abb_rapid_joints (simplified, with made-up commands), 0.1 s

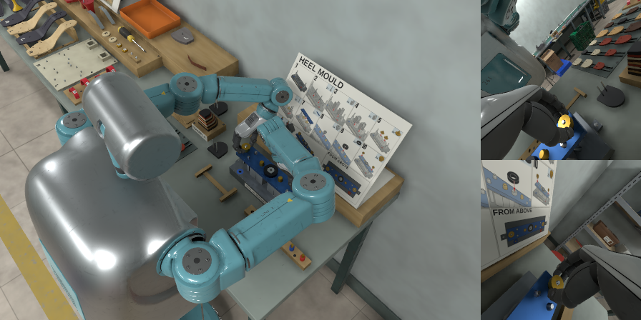R joints 98 10 -105 81 78 -109 155, 511 -122 118, 0 0 -100, 9 -100 0, 21, tips 15 27 124, 24 63 125, 6 64 126. L joints 94 0 -104 34 115 -113 -154, 512 114 118, -1 0 -100, 99 -16 -1, 21, tips 16 -29 124, 24 -65 126, 7 -65 125. Torso joints 291. Base. Camera -103 -566 1176, 41 48 -78, 75 -66 -1
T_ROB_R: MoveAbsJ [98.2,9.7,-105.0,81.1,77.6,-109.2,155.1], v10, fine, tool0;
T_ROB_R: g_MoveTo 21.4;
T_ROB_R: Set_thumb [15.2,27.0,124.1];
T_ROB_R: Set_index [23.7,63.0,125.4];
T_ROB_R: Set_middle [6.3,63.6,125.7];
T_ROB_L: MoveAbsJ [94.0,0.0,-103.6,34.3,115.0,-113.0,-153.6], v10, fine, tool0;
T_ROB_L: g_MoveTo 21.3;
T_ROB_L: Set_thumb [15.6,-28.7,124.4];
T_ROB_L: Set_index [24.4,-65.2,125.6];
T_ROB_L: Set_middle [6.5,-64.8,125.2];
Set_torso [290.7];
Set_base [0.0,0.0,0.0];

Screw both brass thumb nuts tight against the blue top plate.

T_ROB_R: MoveAbsJ [98.4,9.9,-105.1,81.8,77.4,-109.1,154.7], v30, fine, tool0;
T_ROB_R: g_MoveTo 7.5;
T_ROB_R: Set_thumb [15.2,28.0,124.1];
T_ROB_R: Set_index [23.7,62.0,125.4];
T_ROB_R: Set_middle [6.3,62.6,125.7];
T_ROB_L: MoveAbsJ [94.2,0.9,-103.3,35.8,115.2,-112.1,-152.1], v60, fine, tool0;
T_ROB_L: g_MoveTo 7.4;
T_ROB_L: Set_thumb [15.6,-29.7,124.4];
T_ROB_L: Set_index [24.4,-64.2,125.6];
T_ROB_L: Set_middle [6.5,-63.8,125.1];
